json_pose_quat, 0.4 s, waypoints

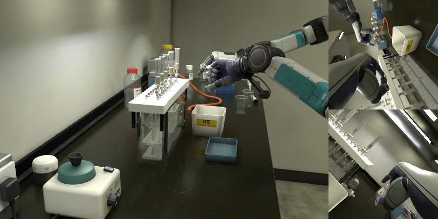R 627 -204 182, 60 -1 -80, 79 17 59, 20, tips 15 20 122, 15 75 123, 6 36 87, -9 31 78, -18 32 70. L 606 48 197, 86 8 -51, -10 99 -2, 0, tips 17 -38 104, 20 -53 102, 6 -33 74, -8 -28 68, -17 -31 59. Camera 496 1062 441, 21 -93 -29, -97 -23 1
{"right": {"position": [0.627, -0.204, 0.182], "rotation": [0.245, 0.613, 0.724, 0.200], "gripper": 0.020, "thumb": [0.015, 0.020, 0.122], "index": [0.015, 0.075, 0.123], "middle": [0.006, 0.036, 0.087], "ring": [-0.009, 0.031, 0.078], "little": [-0.018, 0.032, 0.070]}, "left": {"position": [0.606, 0.048, 0.197], "rotation": [0.495, -0.051, 0.867, 0.016], "gripper": 0.000, "thumb": [0.017, -0.038, 0.104], "index": [0.020, -0.053, 0.102], "middle": [0.006, -0.033, 0.074], "ring": [-0.008, -0.028, 0.068], "little": [-0.017, -0.031, 0.059]}}

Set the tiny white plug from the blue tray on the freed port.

{"right": {"gripper": 0.021, "index": [0.015, 0.076, 0.123], "little": [-0.018, 0.033, 0.070]}, "left": {"position": [0.658, -0.007, 0.224], "rotation": [0.602, -0.053, 0.796, 0.038], "thumb": [0.018, -0.043, 0.101], "index": [0.020, -0.050, 0.101], "middle": [0.006, -0.033, 0.073], "ring": [-0.008, -0.029, 0.066], "little": [-0.016, -0.031, 0.060]}}
